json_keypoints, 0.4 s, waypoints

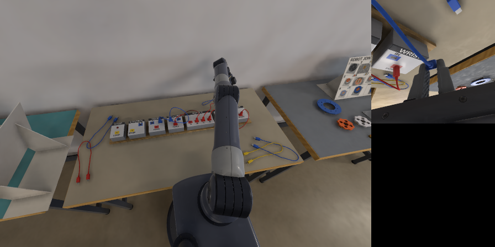R 662 -311 130, -29 -51 -81, 87 -50 0, 15. Base. Head -10 54. Camera 15 140 770, 58 -10 -81, -18 -98 0
{"arm": {"points": [696.7, -248.8, 227.0, 646.6, -301.9, 130.2, 676.9, -319.2, 130.3]}, "base": [0.0, 0.0, 0.000], "head": [-0.176, 0.943]}

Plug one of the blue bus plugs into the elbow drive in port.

{"arm": {"points": [663.2, -257.1, 296.7, 630.0, -273.6, 182.2, 643.5, -288.3, 182.1]}, "base": [0.1, -0.2, 0.000], "head": [-0.174, 0.943]}
